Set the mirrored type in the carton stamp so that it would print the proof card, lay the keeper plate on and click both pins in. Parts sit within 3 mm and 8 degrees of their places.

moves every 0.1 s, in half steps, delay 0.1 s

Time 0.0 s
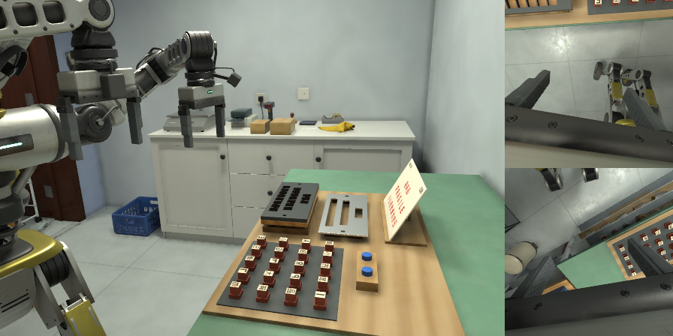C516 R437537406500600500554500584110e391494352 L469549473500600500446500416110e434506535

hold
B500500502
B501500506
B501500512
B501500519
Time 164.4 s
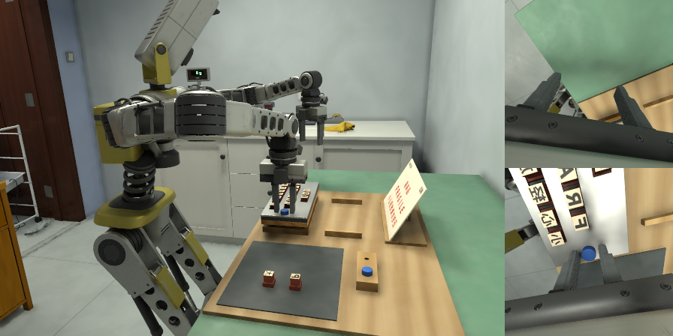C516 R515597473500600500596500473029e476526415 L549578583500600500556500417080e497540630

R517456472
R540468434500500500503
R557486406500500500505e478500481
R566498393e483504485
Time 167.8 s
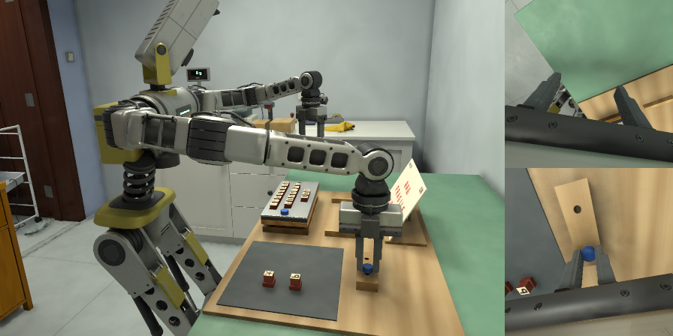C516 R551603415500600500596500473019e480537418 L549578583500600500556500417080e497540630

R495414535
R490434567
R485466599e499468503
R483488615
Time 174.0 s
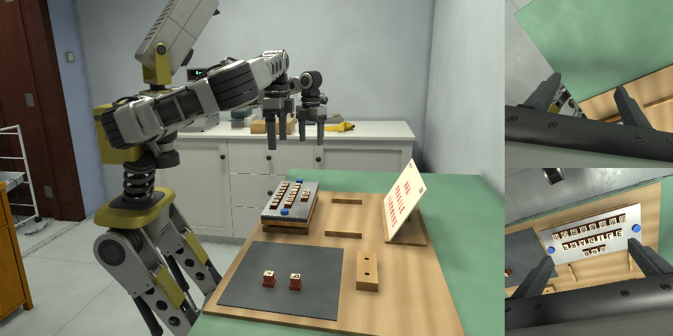C516 R514560506501600500529500596110e489515439 L549578583500600500556500417080e497540630

R500500500
hold
hold
hold
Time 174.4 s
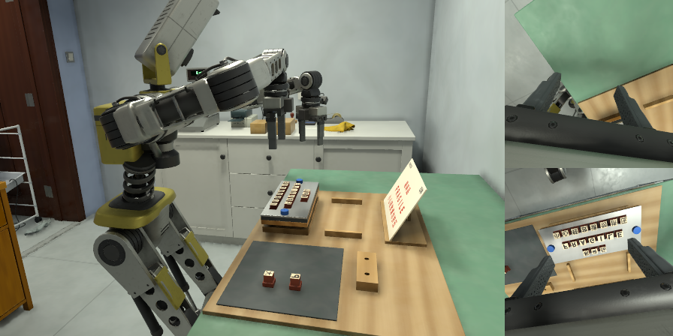C516 R514560506501600500527500596110e489515439 L549578583500600500556500417080e497540630

hold
hold
hold
hold
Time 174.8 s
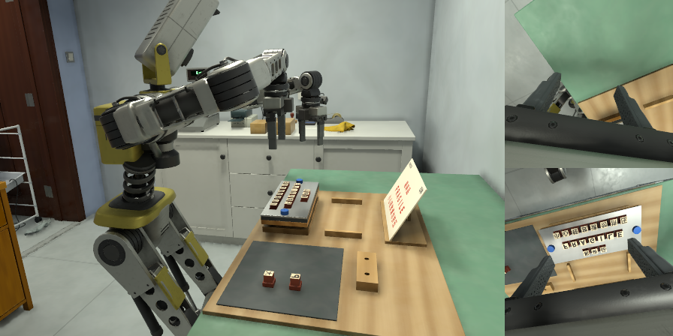C516 R514560506501600500527500596110e489515439 L549578583500600500556500417080e497540630

hold
hold
hold
hold
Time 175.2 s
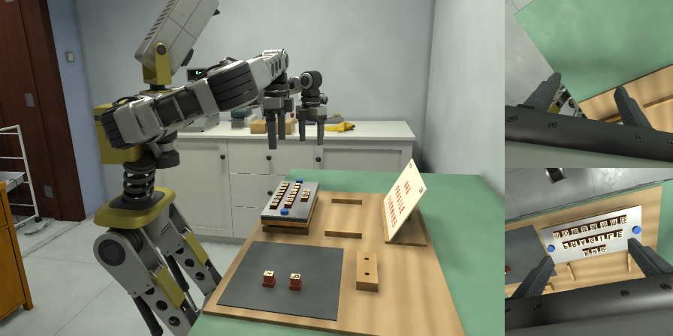C516 R514560506501600500527500596110e489515439 L549578583500600500556500417080e497540630

done
